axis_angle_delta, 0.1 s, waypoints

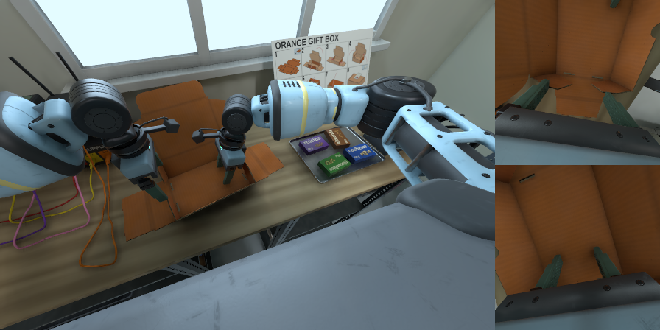R 491 -42 17, -2 29 -96, 100 8 0, 60. L 472 123 87, 1 -1 -100, -100 -9 -1, 103. Base. Head -18 53. Camera 183 -23 449, 57 -19 -80, -31 -95 0

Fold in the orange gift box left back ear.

right position: 0.2 -0.1 -0.8; rotation: -0.37 0.53 -0.76 0.9; gripper: 6.0
left position: -0.1 0.0 -1.0; rotation: 0.00 1.00 -0.08 3.2; gripper: 10.2
base: 0.1 0.0 0.0
head: 1.0 -0.2
